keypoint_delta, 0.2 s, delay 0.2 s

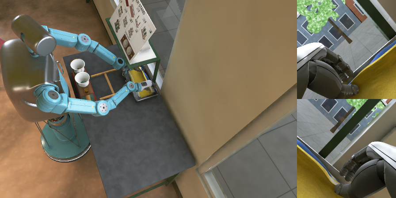R 169 1449 935, 43 88 18, 81 -47 34, 17, tips 15 30 124, 21 63 125, 4 62 125. L 96 1451 1106, 43 88 18, -81 47 -34, 17, tips 15 -31 125, 21 -63 126, 4 -63 125. Base. Camera 1500, 9 86 50, 99 -10 0

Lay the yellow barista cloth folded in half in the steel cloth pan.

R485479493502499501508493504t500500500i500501500m500501500 L484479494503499502509493504t500500500i500499500m500500500
